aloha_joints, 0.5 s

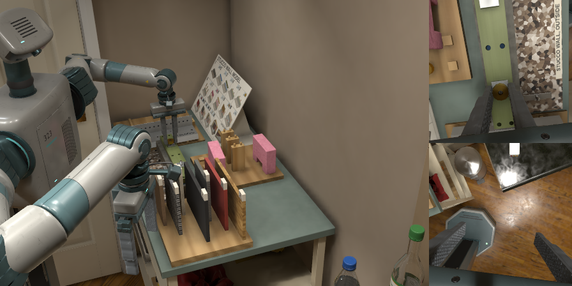R joints 109 59 -88 130 -71 98 -108, 439 -282 380, 0 0 -100, 0 -100 0, 128. L joints 114 121 -124 121 -107 86 125, 235 627 109, 0 0 -100, -86 -51 1, 28. Torso joints 837. Base. Camera 784 -1100 1146, -18 84 -51, 98 19 -4
[1.992, 2.110, -2.163, 2.109, -1.865, 1.493, 2.177, 0.22, 1.900, 1.028, -1.537, 2.261, -1.236, 1.702, -1.883, 1.00, 0.837, 0.000, 0.000, 0.000]

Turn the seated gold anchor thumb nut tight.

[1.847, 2.062, -2.111, 2.113, -1.840, 1.393, 0.920, 0.00, 1.899, 1.028, -1.538, 2.260, -1.237, 1.702, -1.884, 1.00, 0.837, 0.000, 0.000, 0.000]
